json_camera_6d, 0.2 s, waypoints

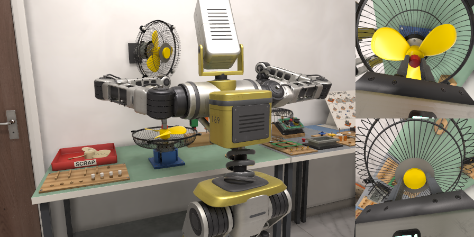R 447 -55 1317, 4 99 16, -95 -1 31, 54. L -65 34 1205, 3 99 16, -18 -15 97, 29. Base. Camera 407, -4 -99 -16
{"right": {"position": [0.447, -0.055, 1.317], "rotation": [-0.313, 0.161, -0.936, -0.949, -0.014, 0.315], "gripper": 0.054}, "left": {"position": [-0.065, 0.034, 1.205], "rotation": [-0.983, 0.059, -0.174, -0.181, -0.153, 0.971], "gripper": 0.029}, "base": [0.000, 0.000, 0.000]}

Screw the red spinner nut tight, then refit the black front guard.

{"right": {"position": [0.447, -0.055, 1.317], "rotation": [-0.313, 0.161, -0.936, -0.949, -0.014, 0.315], "gripper": 0.044}, "left": {"position": [-0.063, 0.034, 1.205], "rotation": [-0.953, -0.011, 0.304, 0.302, -0.161, 0.940], "gripper": 0.000}, "base": [0.000, 0.000, 0.000]}
